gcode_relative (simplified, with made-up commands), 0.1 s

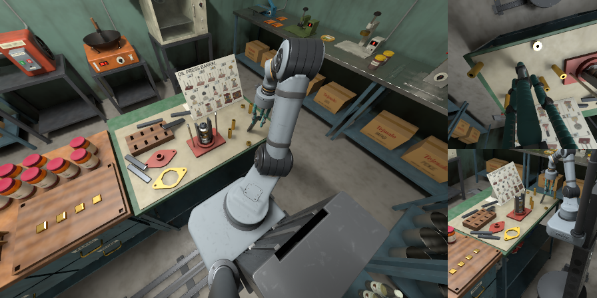R 378 -354 143, 4 0 -100, -48 88 -2, 39. Base. Camera -2 130 746, 46 -31 -83, -56 -83 0

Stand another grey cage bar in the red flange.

G91 G1 X0.0 Y0.0 Z0.0 A0.0 B0.0 C0.0 S53.5
